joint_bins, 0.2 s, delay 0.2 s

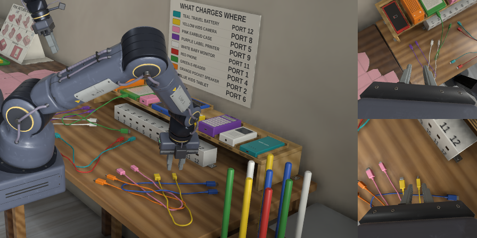R joints 51 43 37 105 -40 33 -53, 466 -282 51, 19 33 -93, 86 -51 0, 24. L joints 15 14 -21 88 9 61 -76, 450 437 262, 28 -20 -94, -58 -81 0, 30. Torso joints 539. Base. Camera -403 -1260 696, 62 70 -35, 76 -65 5

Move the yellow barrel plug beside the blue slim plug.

124 133 123 126 125 124 131 56 128 128 128 128 128 129 128 71 127 128 128 128
